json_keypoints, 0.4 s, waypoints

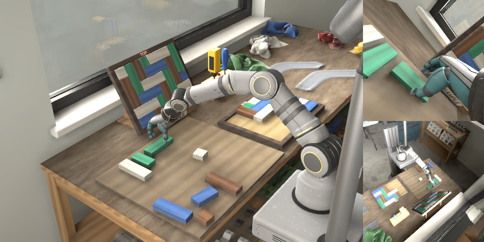R 661 53 56, 0 0 -100, 100 2 0, 52, tips 13 7 104, 18 72 106, 3 72 105. Base. Camera -294 1040 959, 55 -65 -52, -78 -63 -3
{"arm": {"points": [661.2, 53.2, 175.9, 624.9, 52.1, 56.0, 697.2, 53.2, 55.9], "thumb": [12.6, 6.8, 104.4], "index": [17.8, 71.8, 105.6], "middle": [3.4, 71.6, 105.3]}, "base": [0.0, 0.0, 0.000]}

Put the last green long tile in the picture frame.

{"arm": {"points": [662.4, 53.2, 156.5, 626.5, 52.2, 36.4, 698.5, 53.4, 36.5], "thumb": [12.7, 6.7, 104.5], "index": [17.7, 72.0, 105.5], "middle": [3.4, 71.1, 105.4]}, "base": [0.0, 0.1, 0.000]}
